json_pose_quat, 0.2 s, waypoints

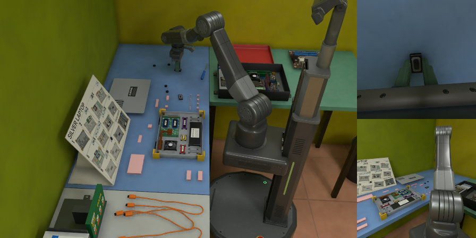R 524 -432 14, 0 0 -100, 1 100 0, 20. Base. Camera 95 1314 1151, 18 -74 -65, -97 -24 0
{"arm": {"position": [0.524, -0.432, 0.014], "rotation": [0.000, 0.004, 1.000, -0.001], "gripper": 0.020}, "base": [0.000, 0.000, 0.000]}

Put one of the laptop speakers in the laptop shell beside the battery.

{"arm": {"position": [0.522, -0.429, 0.034], "gripper": 0.000}}
